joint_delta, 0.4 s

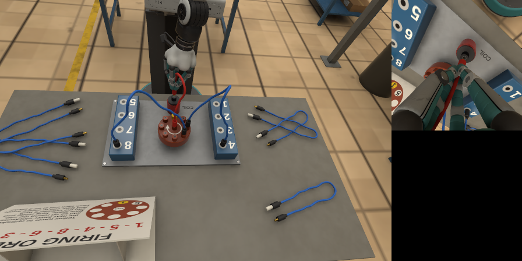R joints -11 21 127 -23 28 -47, 495 39 969, 13 -17 -98, 22 97 -14, 6, tips 0 -6 149, 9 -1 151, 8 11 147, -6 11 152, -9 -1 151. Torso joints 755. Base. Camera 1055 63 1537, -54 9 -84, -2 99 12

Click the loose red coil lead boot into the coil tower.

R497501503496497509494t500510494i485503494m495493496r510484492l515503493 B500500500
